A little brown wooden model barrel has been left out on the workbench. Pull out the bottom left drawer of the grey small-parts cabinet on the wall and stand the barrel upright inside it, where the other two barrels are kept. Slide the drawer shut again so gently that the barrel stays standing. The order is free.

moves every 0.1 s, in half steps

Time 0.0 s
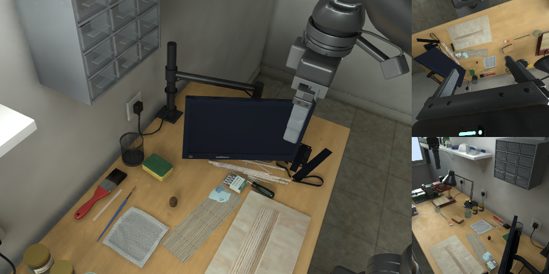C545 R546591358500600500455500411110e626583327

hold
R493502503502500502500
R484506510503500505496
R464514523504500511500
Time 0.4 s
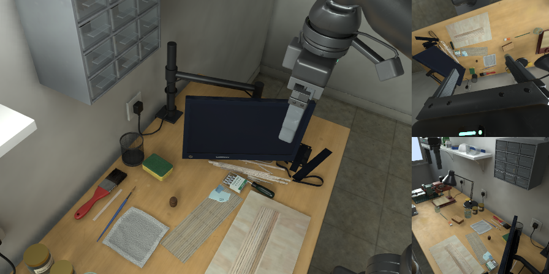C545 R543592359497600501455500411108e626583327

R442524535507500517492
R424532547511500522500
R413536553514500525496
R408538559514500526500
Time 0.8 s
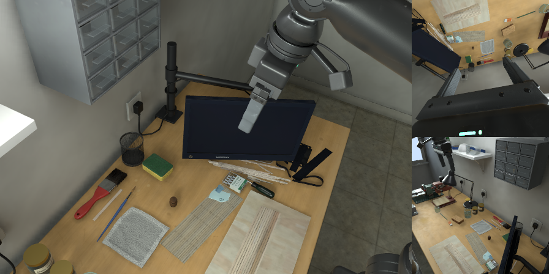C545 R527599369482598509455500411098e622583328

R406538558514500528496
R406538558514500528500
R406536556516498529496
R406536556516498529500
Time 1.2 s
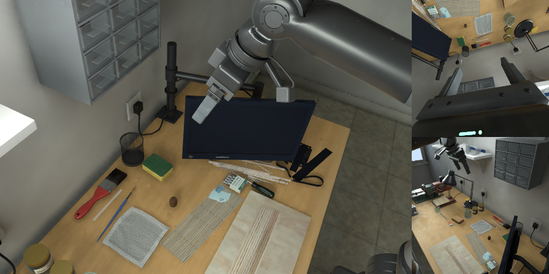C545 R507606382463591519455500411090e617583331

R406536558516500529496
R406534558513500530500
R406534558513500530496
R408534557514500528500
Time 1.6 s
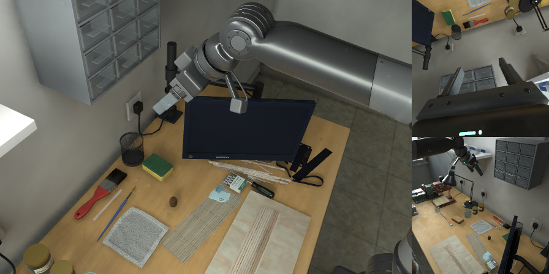C545 R488614394445579527455500411082e610583335

R408536557516500529496
R408534557516500529500
R411532555514500528500
R424528545510500524500
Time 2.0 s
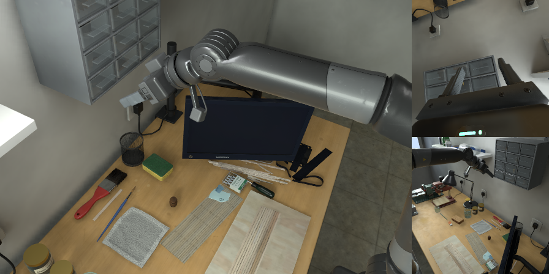C545 R469621405432564534455500411078e600585340

R444520534509500518500
R464512521506500511500
R478508513505500507497
R489504506501500504497
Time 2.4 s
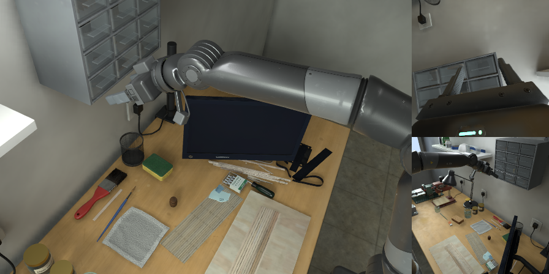C545 R462623409427558537455500411078e595587343

hold
hold
hold
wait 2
R493500507
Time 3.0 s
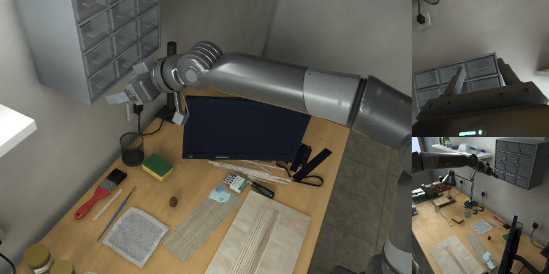C545 R462623410427558537455500411075e594587343

R485502516500500500493
R472504524
R465502527
R468502523
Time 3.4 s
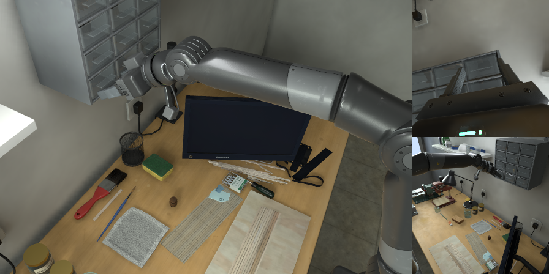C545 R457624414427558537455500411075e589589346

R479500515
R489500506
hold
hold
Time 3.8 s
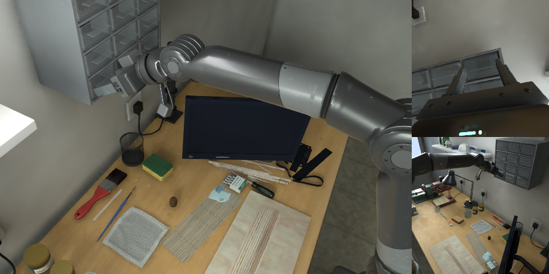C545 R454624416427558537455500411068e586590348

R502498500502500500483
hold
hold
hold
R502500500
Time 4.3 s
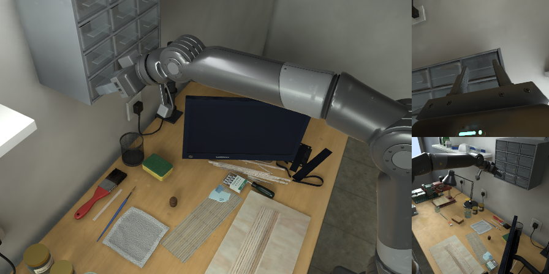C545 R454624416427557537455500411055e586590348

R509500497500500500495
R519500493
R539500482
R557500474
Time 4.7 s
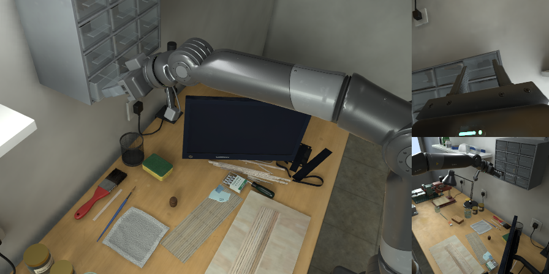C545 R458624414427557537455500411055e590589346

R570500466
R576498465
R574498465
R563498471
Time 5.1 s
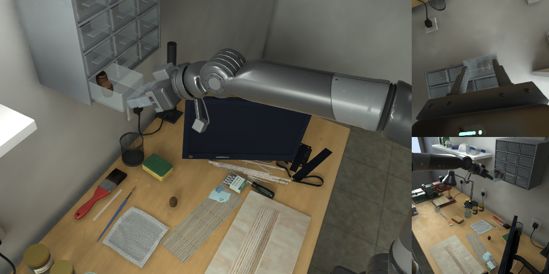C545 R474624405427557537455500411055e604584338

R546498479
R530498488500500500510
R515498496500500500509
hold
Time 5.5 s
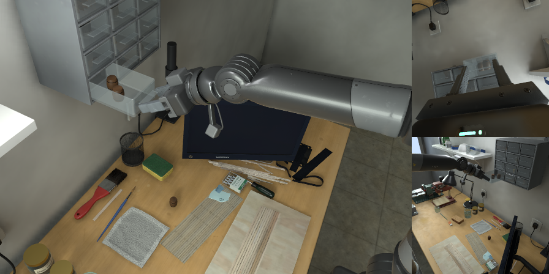C545 R479624403427557537455500411055e611583335

R502498502
hold
hold
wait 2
R502514498497500495500
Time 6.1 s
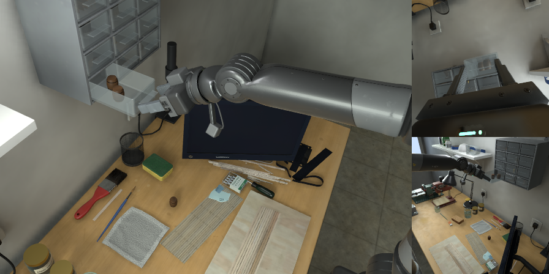C545 R479624403427557537455500411064e611583335

R507532497495500491500
R512562500494500487500
R518588503491500482497
R519608507489500480497
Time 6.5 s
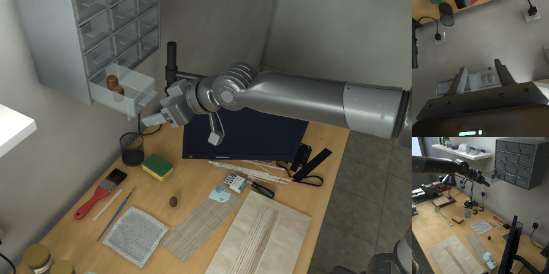C545 R482636403432565534455500411064e609584336

R521614511491500482500
R520616513492500485500
R520616515492500485500
R520616517492500485500
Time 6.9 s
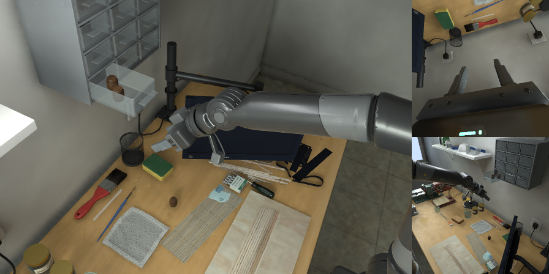C545 R485657405440574530455500411061e602585340

R520616517492500485500
R520614517492500485500
R519616519493500483496
R519616519493500483500
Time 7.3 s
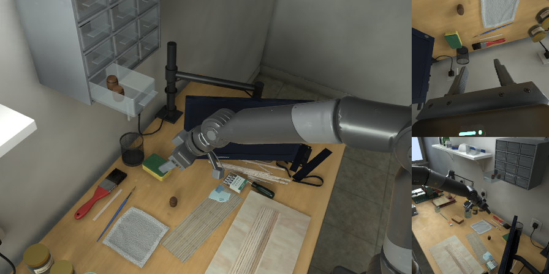C545 R490685410450583525455500411061e593588347

R520616517491500482495
R520614517491500482500
R520614517491500482500
R519612519491500482500
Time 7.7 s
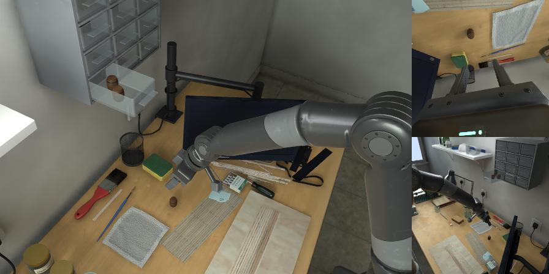C545 R494710413461590519455500411056e581594357

R520606517493500483500
R514588512494500485500
R511566510496500489500
R507540507497500493500
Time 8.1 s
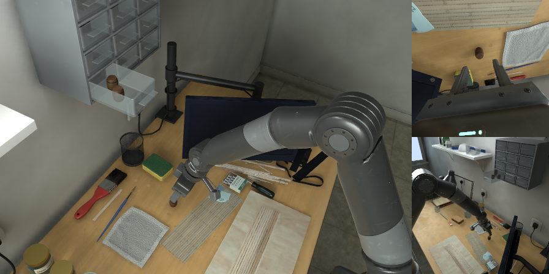C545 R497729416471595515455500411056e571602366

R505520505
hold
hold
hold
hold
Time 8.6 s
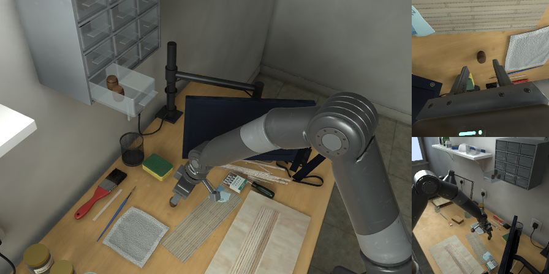C545 R497731417472595514455500411056e570604367

R496508499498500500497
R494520501498500500494
R489536504
R487546506500500500489
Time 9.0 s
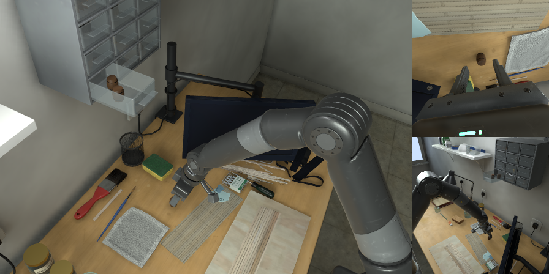C545 R496734417472595513455500411056e567606369

R487548506
R487540506
R491530505
R496520501
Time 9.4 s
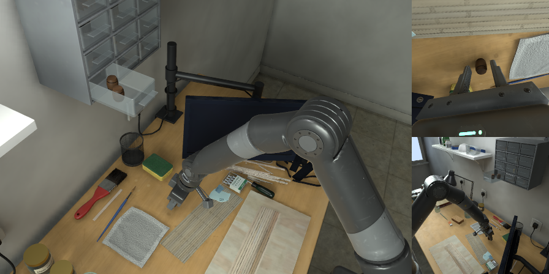C545 R493744419473595513455500411045e562612373

R498508502
hold
hold
R500500500500500500477
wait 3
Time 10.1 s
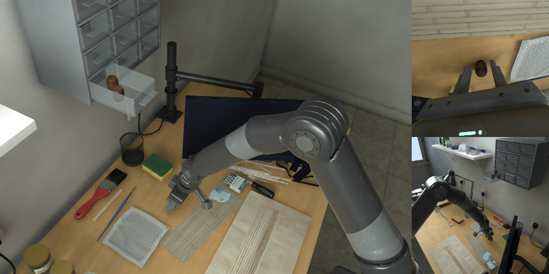C545 R493745419472595513455500411045e561612374

hold
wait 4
R500498500500500500495
hold
hold
